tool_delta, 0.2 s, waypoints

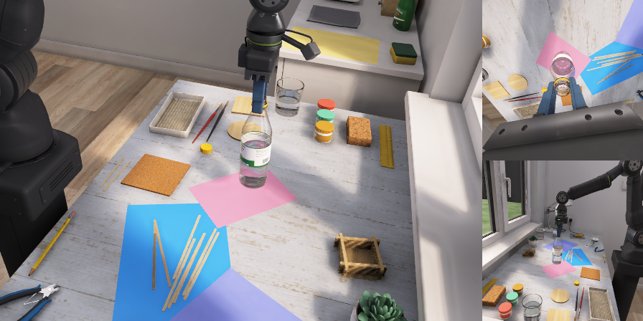R 66 447 798, 1 100 0, -22 0 -98, 27. Camera 693, 4 60 80, 100 -7 0

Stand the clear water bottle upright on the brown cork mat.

R445498498501499497493
